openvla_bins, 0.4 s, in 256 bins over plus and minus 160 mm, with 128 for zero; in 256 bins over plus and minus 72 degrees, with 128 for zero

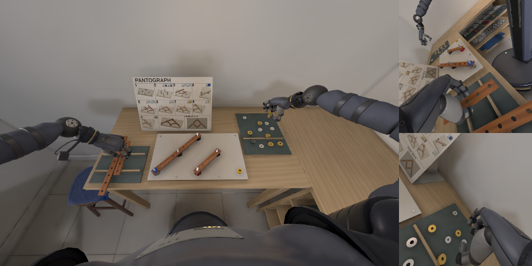R 366 -90 695, 0 61 80, -39 -73 56, 26, tips 16 18 107, 16 75 107, 6 44 74, -10 40 66, -21 39 59. L -360 108 619, 0 61 80, -100 2 -2, 21, tips 15 -29 124, 23 -65 125, 6 -64 125, -10 -41 57, -21 -41 52. Base. Head -9 53. Camera 640, 0 -61 -80

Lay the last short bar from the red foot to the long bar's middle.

128 128 128 128 128 128 68 128 128 128 128 128 128 128 128 128 128 128 128 128 128 128 191 113 109 128 116 112 16 128 128 128 128 128 128 128 128 128 128 127 127 128 127 127 128 128 128 128 128
